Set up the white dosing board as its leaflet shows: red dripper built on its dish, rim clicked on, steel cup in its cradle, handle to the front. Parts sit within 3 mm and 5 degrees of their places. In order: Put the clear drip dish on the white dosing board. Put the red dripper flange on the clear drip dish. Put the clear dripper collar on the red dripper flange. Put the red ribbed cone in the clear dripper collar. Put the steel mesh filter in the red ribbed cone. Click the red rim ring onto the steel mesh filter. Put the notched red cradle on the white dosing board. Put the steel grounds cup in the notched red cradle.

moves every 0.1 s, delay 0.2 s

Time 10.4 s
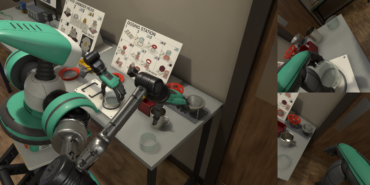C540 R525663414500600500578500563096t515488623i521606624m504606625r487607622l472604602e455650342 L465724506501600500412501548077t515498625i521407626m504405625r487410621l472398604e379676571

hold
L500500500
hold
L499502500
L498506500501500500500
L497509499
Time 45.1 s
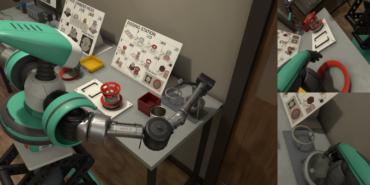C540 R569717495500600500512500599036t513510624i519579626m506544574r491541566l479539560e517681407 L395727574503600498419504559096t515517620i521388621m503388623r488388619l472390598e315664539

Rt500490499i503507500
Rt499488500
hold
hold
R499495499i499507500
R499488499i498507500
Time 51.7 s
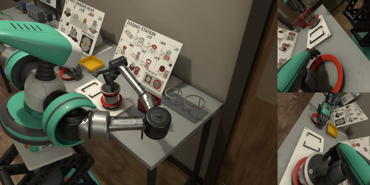C540 R464708510504600504450498587025t515517625i515573625m506543574r490541566l479539559e517677417 L394738574503600498419504559096t515530613i521377613m504377614r488376610l471381591e316664541

R500498500m500500501r500500501l500500501 Lt500497502i500502502m500503502r500503502l501503503
R500489500i500501500 Lt500495503i500504504m500505504r500506504l501505505
R501479499 Lt500495503i500505504l500505505
R508474496500502500500 Li500507505m500505504r500505504l500505504
R518473491499504500500 Lt500498501i500507504m500505503r500504503l500505504
R533480482499508501500e500490471 Lt500498501i500507504m500505503r500505503l500505504
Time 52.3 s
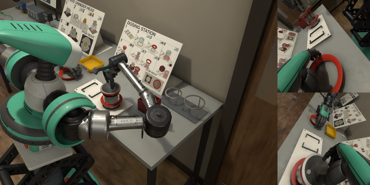C540 R464702510504600504450498587024t515519625i515575625m506543574r490540566l478539560e517676417 L394738574503600498419504559096t515525615i521381617m504381618r488381614l472387596e316664541

R544488475499511502500 Lt500500501i500501500m500505503r500505503l500507505
R550494472499513502500 Lt500502499m500505503r500505503l500507504
R552498472498514502500 Lt500503498m500505503r500504503
R552500472498514501500 Lm500505503r500505503l500501501
R551501472498513501500 L500498500m500505502r500505502l500499500
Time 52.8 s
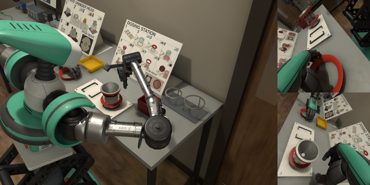C540 R484695499503600503467498594024t515519625i515575625m506543574r490540566l478539560e516673401 L394737574503600498419504559096t515526616i521385619m504389623r488389619l472398603e316664541

R550503473499512501500 L500492500t500495502i500501500m500500499r500502501l500497498
R546506475499511501500 L502484498t500490505i500504502m500500499
R534510481499507501500 L510475490500501500500t500486506i500506503m500501500
R520512488499504500500e494499486 L519469481500502501500t500489505i500506503m500504501r500501500l499498499
R509509495 L527469473500502501500t500492502i500505502m500504501r500502500l499498499
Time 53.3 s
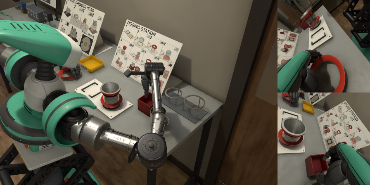C540 R509697485500600501488499599024t515519625i515575625m506543574r490540566l478539560e511674383 L394733574503600498419504559096t515520618i521387620m504392624r488393622l473398604e315664540

L532472468500502500500t500494502i500506503m500506502r500504500l499500500
L535475465500502500500t500501501i500500501m500505500r500504500l500504502
L531479470499502500500t500503501i500499501m500505500r500505500
L517489483i500501501m500504499r500505500l500505502
Lt500499501i500504502m500505500r500505500l500505502
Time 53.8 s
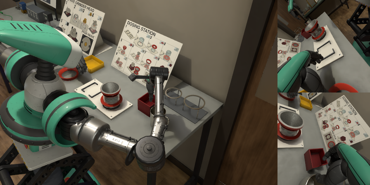C540 R513699483500600500490500599024t515519625i515575625m506543574r490540566l478539560e510674379 L410718559502600498422502562096t515511622i521393623m504400625r488397622l472401605e317664542

L499500500500500499500t500496501i500505502m500505500r500505500l500505502
Lt500496501m500506500r500505500l500506501
Lt500497501i500505501m500505500r500505500l499504500
Lt500493501m500505500r500505500l499502500
Lt500499500i500499499m500489500r500491500l499485494
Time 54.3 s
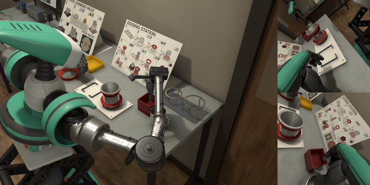C540 R513699483500600500490500599024t515519625i515575625m506543574r490540566l478539560e510674379 L413717556502600498422503562092t515509624i521398625m504408625r488405622l473414610e318664544

Lt500506498i500492497m500482499r500484499l499480492
Lt500514494i500486494m500478496r500480496l499475487
Lt500516493i500484492m500482493r500486494l499479487
Lt502517491i500484490m500485491r500488492l498481486
Lt499512493m500490493r500490493
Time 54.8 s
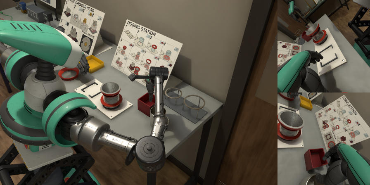C540 R513699483500600500490500599024t515519625i515575625m506543574r490540566l478539560e510674379 L413717556503600498422503563096t515516621i521390622m504389623r488390619l473396602e318664544

Lr500492495
Lt499502498
hold
hold
R499501503500497500500 L493501506
R499503506500493500500 L485504513500499500500
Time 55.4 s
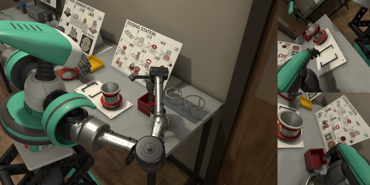C540 R513700483500600500490500599024t515519625i515575625m506543574r490540566l478539560e510674379 L413717556503600498422503563096t515530613i521377613m504377615r488377611l471382591e318664544

R498505509500489500500 L476507522500498500500
R497506511500486500500 L469510529500498500500
R497506512500483500500 L466514532500498500500
R497506512500482500500 L468517529500498500500
R497507512500482500500 L477517521
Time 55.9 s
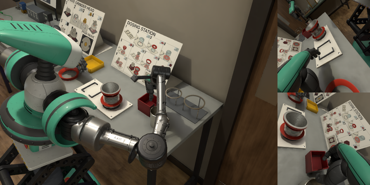C540 R512701486500600500478500598024t515519625i515575625m506543574r490540566l478539560e512675384 L405719563503600498421503561096t515530613i521377613m504377615r488377611l471381591e315663540

R497508511500482500500 L487515513
R498508511500481501500 L495509505
R498508511500482501500
R498509510500483500500 L499500500
R498511509500485500500e503503519 L500500500500499500500
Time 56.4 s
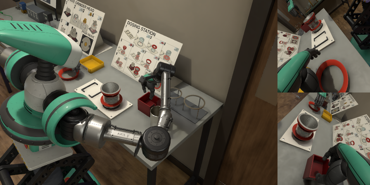C540 R511705492500600500448500586024t515519625i515575625m506543574r490540566l478539560e515678395 L393727574503600498420504560096t515530613i521377613m504377615r488377611l471381591e314662538

R498512508500489500500e502502513
R498512506500494500500
R499508503
hold
hold
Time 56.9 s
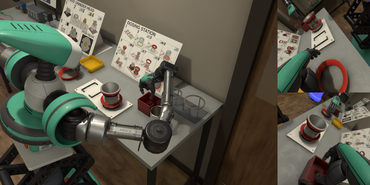C540 R510711497500600499428500569024t515519625i515575625m506543574r490540566l478539560e516681404 L393727574503600498419504559096t515530613i521377613m504377615r488377611l471381591e314662538

hold
L500506500
L500513499
L500519499
L500520500
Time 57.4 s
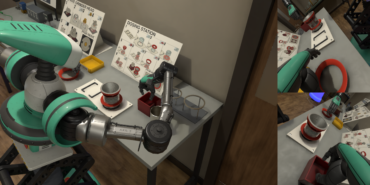C540 R510712498500600500427500569024t515519625i515575625m506543574r490540566l478539560e516681404 L393729574503600498419504559096t515530613i521377613m504377615r488377611l471381591e314662538

L500516500
L500511500
L500505500
hold
hold
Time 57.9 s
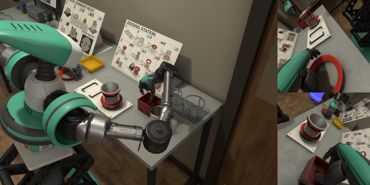C540 R510712498500600500428500569024t515519625i515575625m506543574r490540566l478539560e516681404 L393737574503600498419504559096t515530613i521377613m504377615r488377611l471381591e316663540

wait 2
Lt500495503i500505504m500506504r500505504l501505505
hold
Li500506504m500505504r500505504l501505505
Lt500498501i500506504m500505503r500506504l500505504
Lt500498501i500506503m500505503r500506504l500505504
Lt500498501i500505503m500505503r500506503
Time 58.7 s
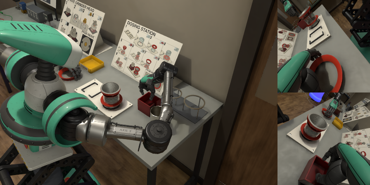C540 R510712498500600500428500569024t515519625i515575625m506543574r490540566l478539560e516681404 L393737574503600498419504559096t515526615i521382617m504382619r488381615l472387596e316663540

Lt500496502i500501500m500505503r500506503l500506504
Lt500501500i500499500m500505503r500506503l500507504
Lt500502499m500505503
Lt500497502i500502501m500500499r499500500l500499499
Lt499488505i500506502m500500499r499500500
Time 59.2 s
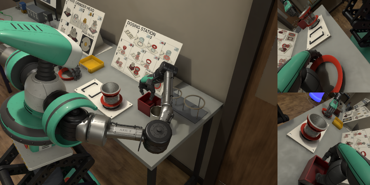C540 R510712498500600500428500569024t515519625i515575625m506543574r490540566l478539560e516681404 L393737574503600498419504559096t515523617i521385619m504389623r488390620l472396602e316663540

Lt499481506i500508503m500501499r500501500
Li500509503m500505501r501503501l500499500
Lt499488503i499511504m500507501r501505501
Li499513505m500508502
Lt497491502r502505502
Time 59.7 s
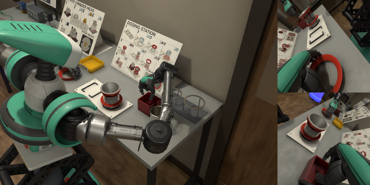C540 R510712498500600500428500569024t515519625i515575625m506543574r490540566l478539560e516681404 L393737574503600498419503559096t516517620i522384619m504388622r487389620l472395601e316663540

Lr502504501
R500497499500502500500 L500496500
R500493499500505500500 L500489499t496492502i499512504r501505501
R501489497501509500500 L505480494500501500500t496493502r501504501
R501486493501514500500 L514472486i499511504
R502485490500517499500 L524468477500502500500m501506501r502503501
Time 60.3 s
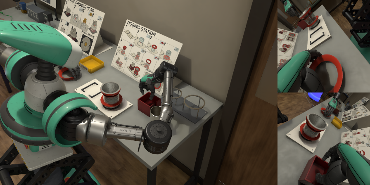C540 R510710498500600500430500571024t515519625i515575625m506543574r490540566l478539560e516680403 L393735574503600498419503559096t516518620i522385619m504389623r487389619l472395602e315663540

R502485489500519500500 L531469470500502500500
R503486489500520500500 L534473466500502500500
R503487488500520500500 L536475465500502500500t498492501i498510503
R502487487500519500500 L536476465500503500500
R502488486500518500500 L536476465
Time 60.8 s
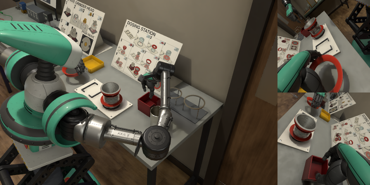C540 R511703493500600500454500589024t515519625i515575625m506543574r490540566l478539560e515677393 L406721562502600498421503561096t515519620i522386619m504389623r488389619l472395602e316662540

R503490486500517500500 L536476465499502499500
R503492487500514500500 L536475465499503499500t498495502i498510504
R502496489500510500500 L537477465
R502503491500506500500 L537479464500503500500
R501507493499503500500 L538482463500503500500
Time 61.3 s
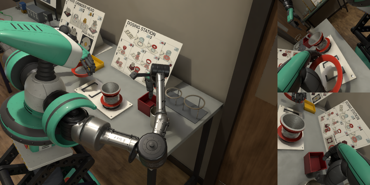C540 R512698486500600500484500599024t515519625i515575625m506543574r490540566l478539560e511674383 L425708544502600498424503565096t515518619i521386619m504389623r488389619l472395602e326667552

L539485463e554513528
L540490462499502499500e557508523
L540495462500502499500
L539500462500502499500
L537504464500502499500
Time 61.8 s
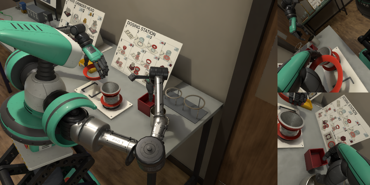C540 R513700483500600500490500600024t515519625i515575625m506543574r490540566l478539560e510674379 L443700527502600498427502568096t515519619i521386619m504390623r488390620l472395602e352674567

L530509471
L520512482
L509511491
L503507497t500493501r500504501
hold
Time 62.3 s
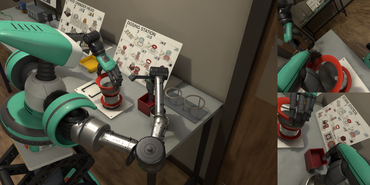C540 R513700483500600500490500599024t515519625i515575625m506543574r490540566l478539560e510674380 L462702509502600498429503570096t515519619i521386619m504390623r488390620l472395602e378678571

hold
hold
Lt497494502i498511503r501502501
hold
L499499501
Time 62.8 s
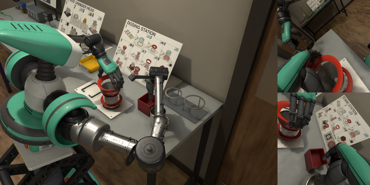C540 R513700483500600500490500599024t515519625i515575625m506543574r490540566l478539560e510674380 L463704508503600498429503570096t517518619i521386619m504390623r487390620l472395602e378679571

Li499509504r502504501
L499500500
hold
hold
L500502499498500502500
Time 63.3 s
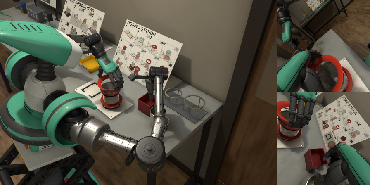C540 R513700483500600500490500599024t515519625i515575625m506543574r490540566l478539560e510674380 L463704508503600498429503570096t516519619i521386620m504390623r488390620l472395602e378679571

L501504499497500504500
L501504499497500504500
L501503499498500503500i498511503r501503501
L500504499
L500505500
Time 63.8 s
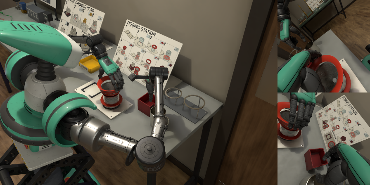C540 R513700483500600500490500599024t515519625i515575625m506543574r490540566l478539560e510674380 L463706508498600494429503570096t516519619i521386620m504390623r488390620l472395602e379680571

L500506500
L500507500
L500507500
L499505500
hold
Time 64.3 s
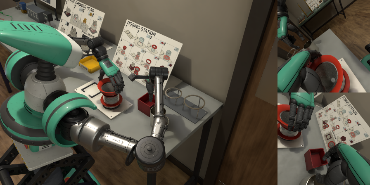C540 R513700483500600500490500599024t515519625i515575625m506543574r490540566l478539560e510674380 L463709508497600494429502570096t516519619i521387619m504390623r488390620l472395602e379681570

hold
L500502500
hold
Lt497490503i498513505m501506502r501504502
L500505500t497476505i498520506m501510502r501506502
L500508500t498465505i498526506m501514502r501509503
L500510500t498465505i498527506r501510503
L500513500
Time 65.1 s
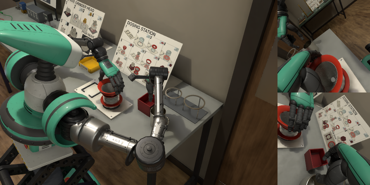C540 R512699483500600500490500599024t515519625i515575625m506543574r490540566l478539560e510674380 L463709508498600494429503570096t516518620i521386619m504390623r488390620l472395602e378681570

L500515500t501460505i499522506m500512502r500506502
L500516500e497502500
L500517500
L501515500
hold
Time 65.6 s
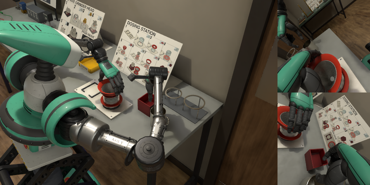C540 R512699483500600500490500599024t515519625i515575625m506543574r490540566l478539560e510674380 L463711508499600494429503570096t518516621i523385618m504390623r486389620l472395602e378682570

hold
L500511500
L500506501
L500502501499500503500
L500498501499501504500
L500497501499500503500
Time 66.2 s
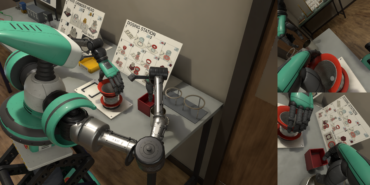C540 R512700483500600500490500599024t515519625i515575625m506543574r490540566l478539560e510674380 L463710508498600494429503570096t519515621i523384618m504389622r486388619l472395602e378681571

L500496502
L499496501500500501500
L499496500
hold
hold
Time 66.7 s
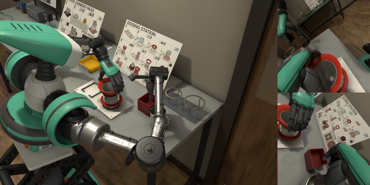C540 R513699483500600500490500599024t515519625i515575625m506543574r490540566l478539560e510674380 L462709509494600493429501571096t519515621i523384618m503389623r486388619l472395602e379681570

hold
L501500499499500499500
hold
L501501499499500499500
L500501500
L498501501
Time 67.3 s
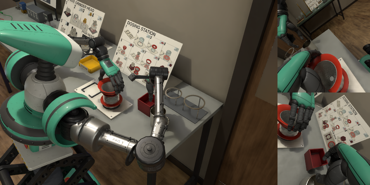C540 R513699483500600500490500599024t515519625i515575625m506543574r490540566l478539560e510674380 L463709508494600492429502571096t519515621i523384618m503389623r486388619l472395602e379681570

Lt496462503
hold
L500501500
L500503500
L500504500
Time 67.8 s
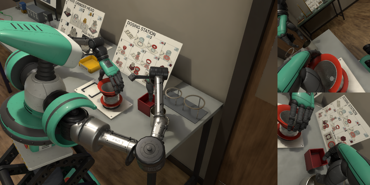C540 R513699483500600500490500599024t515519625i515575625m506543574r490540566l478539560e510674380 L462709508495600491429503571096t519515621i523384618m503389623r486388619l472395602e378681570

L500503499
hold
hold
R500502502500497500500 Lt496472504i499519506m501511502r502506502
R499504505501493500500 Lt499491502i499506503m500504501r501502501
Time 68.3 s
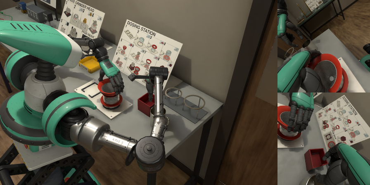C540 R512699483500600500490500599024t515519625i515575625m506543574r490540566l478539560e510674380 L462710508495600492429503571096t519514622i523383618m503389623r486388619l472395602e378682570

R498507508501489500500e504501509 Lt500501500i500499500m500499500r500499500
R498508510500486500500e506501514 Lt500501499i500499499m500499499r500499499l500498499
R498508511500483500500 Lt499501499i500500499m500499499r500499499l499496497
R498508510500482500500 L499499500t499501499i500499499m500499499r500498498l500497498
R498509509500482500500 L499490500t499504497i500496496m500494495r500493495l500493495
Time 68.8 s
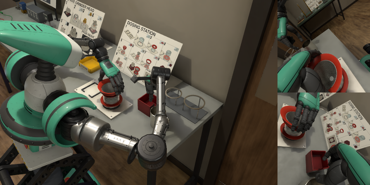C540 R512702486500600500476500597024t515519625i515575625m506543574r490540566l478539560e512675383 L463710508495600492429503571096t520517621i523381617m503386622r485386619l472394601e378682570

R498508510500482500500 L500480502t499513492i499491492m501489491r501491493l500488490
R497508510500482500500 L499472510501496499500t498512493i499494495r502492494
R498508511500482500500 L498469521501492499500t494507495i499499499m501496497r502496497l499493494
R497509511500482500500 L496471536502487499500t497501499i499504503e479484501
R497509511500484500500 L496476546503484499500m500501501e473485500
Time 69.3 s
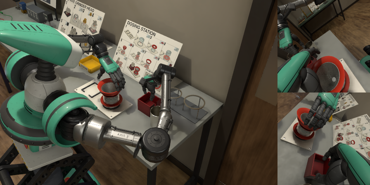C540 R511706491500600500446500584024t515519625i515575625m506543574r490540566l478539560e515678393 L462704510496600492428503570096t518529614i522373610m504376614r486377611l472383592e378679571

R497510510500489500500 L496481552504482499500
R498509509500495500500 L496484553504481499500
R499507506 L496488552503483500500
L497492548503486500500
R499500500500500500500 L498500536503490500500
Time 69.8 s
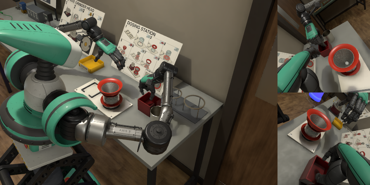C540 R510711497500600500428500569024t515519625i515575625m506543574r490540566l478539560e516681403 L461692533499600496411501546096t515530613i521377613m504376614r488376611l471381591e366673570

L498506522502495500500
L499506510
hold
hold
hold
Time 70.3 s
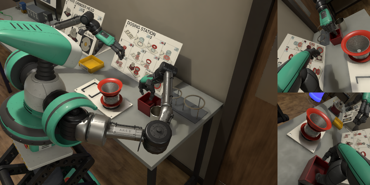C540 R509712498500600500428500569024t515519625i515575625m506543574r490540566l478539560e516681403 L459692550500600499405500533096t515530613i521377613m504376614r488376611l471381591e360673569

hold
hold
L500500499
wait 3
Rt500499500i500501500m500500501
Rt499492501i501509501m499501508r500500502l501499501
Rt500484501i501518501m498512532r500501524l502497513
Rt500476499i503521500m497541547r498526550l499509537
Rt500478498i502519498m498554539r496557550l493541546
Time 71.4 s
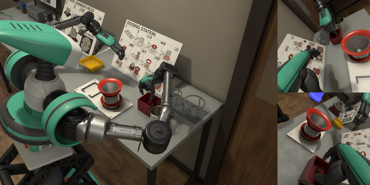C540 R510712498500600500428500569027t515517625i515577626m506543577r490540567l479539560e516681403 L459692550500600500406500533096t515530613i521377613m504376614r488376611l471381591e360673570

Rt500484497i504510498m500543517r498558529l492565527
Ri503505499r500541505l492552505
Rm500512499l499524494
Rt500499500m500509500r500508498l501508496
Rt500499500i501501500
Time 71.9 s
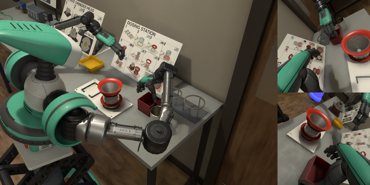C540 R510712498500600500428500569095t515489623i520602625m504597625r487599623l471596607e516681403 L459692550500600500406500533096t515530613i521377613m504376614r488376611l471381591e360673570

hold
Ri500502500l500503498
R500505500i500502499l500501499
R500512500
R500519500500499500500
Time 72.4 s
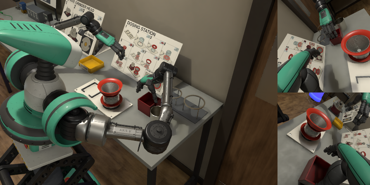C540 R510712498500600500428500569096t515488623i521605625m504606626r487607621l472604603e516681403 L459692550500600500406500533096t515530613i521377613m504376614r488376611l471381591e360673570

R500523500
R500521500i500504499
R499516499
R499509499
hold
